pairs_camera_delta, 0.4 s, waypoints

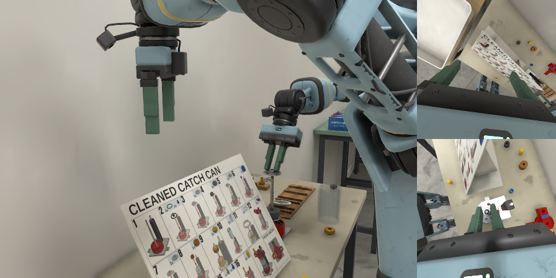R 181 79 1062, -29 93 -23, -81 -12 57, 18. L -81 -33 638, 1 98 21, 10 -21 97, 110. Base. Camera 515, -2 -98 -21

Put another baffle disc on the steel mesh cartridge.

R: position x=+1 y=+47 z=+10 grip=-5 | L: position x=+0 y=+0 z=+0 | base forward=+0 left=+0 turn_left=+0.0
